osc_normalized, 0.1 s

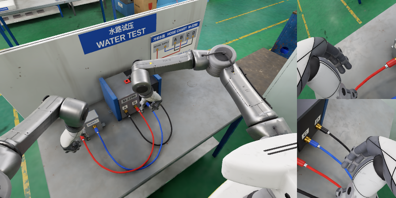R 599 -51 188, 5 30 -95, -3 -95 -31, 42, tips 14 22 134, 25 79 135, 7 80 135, -11 43 71. L 600 296 189, 5 -31 -95, -1 -95 31, 42, tips 14 -21 134, 25 -80 136, 6 -80 135, -11 -43 71. Base. Camera 126 238 876, 57 -36 -74, -54 -84 -1

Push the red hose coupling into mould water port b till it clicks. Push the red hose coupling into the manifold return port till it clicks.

done
